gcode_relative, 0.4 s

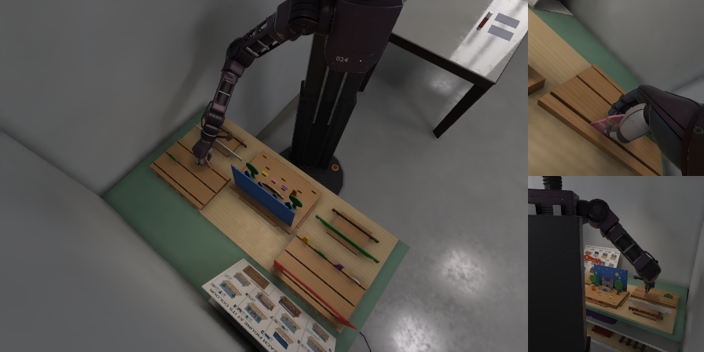R 335 -491 927, 5 -2 -100, 85 -52 5, 16, tips 13 25 104, 20 54 106, 6 54 105, -8 34 56, -18 33 50. Base. Camera 846 -175 1953, -42 -6 -90, -14 99 0

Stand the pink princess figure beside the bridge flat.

G91 G1 X-0.3 Y0.0 Z-14.3 A-0.3 B0.3 C0.0 S0.0
M100 (thumb) 0.0 5.9 0.1
M100 (index) 0.2 -8.6 -0.4
M100 (middle) 0.0 -7.6 0.1
